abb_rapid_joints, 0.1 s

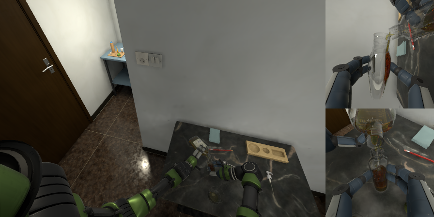R joints 15 5 78 50 -103 15, 530 -177 95, 48 46 -75, 72 -69 4, 30, tips 0 -25 144, 12 23 146, -12 22 146. L joints -34 3 73 -10 -26 13, 593 -100 151, 88 -48 0, 0 1 -100, 37, tips 0 27 144, 12 -27 147, -12 -27 147. Torso joints 725. Base. Camera 111 21 982, 66 19 -72, 27 -96 0
T_ROB_R: MoveAbsJ [15.2,5.2,77.5,49.5,-102.7,15.0], vmax, fine, tool0;
T_ROB_R: g_MoveTo 30.3;
T_ROB_R: Set_thumb [0.0,-24.6,144.4];
T_ROB_R: Set_index [11.5,23.3,146.4];
T_ROB_R: Set_middle [-11.5,22.3,146.1];
T_ROB_L: MoveAbsJ [-34.2,3.1,72.6,-10.1,-26.3,12.5], vmax, fine, tool0;
T_ROB_L: g_MoveTo 36.5;
T_ROB_L: Set_thumb [0.0,26.9,144.3];
T_ROB_L: Set_index [11.5,-26.8,146.5];
T_ROB_L: Set_middle [-11.5,-26.6,146.6];
Set_torso [725.2];
Set_base [0.0,0.0,0.0];

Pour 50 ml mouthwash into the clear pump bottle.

T_ROB_R: MoveAbsJ [15.2,5.2,77.6,49.5,-102.7,15.0], vmax, fine, tool0;
T_ROB_R: g_MoveTo 15.8;
T_ROB_R: Set_thumb [0.0,5.9,131.2];
T_ROB_R: Set_index [11.5,-5.3,134.5];
T_ROB_R: Set_middle [-11.5,-5.2,133.5];
T_ROB_L: MoveAbsJ [-34.2,3.1,72.6,-10.2,-26.3,12.6], vmax, fine, tool0;
T_ROB_L: g_MoveTo 22.1;
T_ROB_L: Set_thumb [0.0,-6.0,129.3];
T_ROB_L: Set_index [11.5,1.1,135.8];
T_ROB_L: Set_middle [-11.5,1.1,135.7];
Set_base [0.1,0.1,0.0];
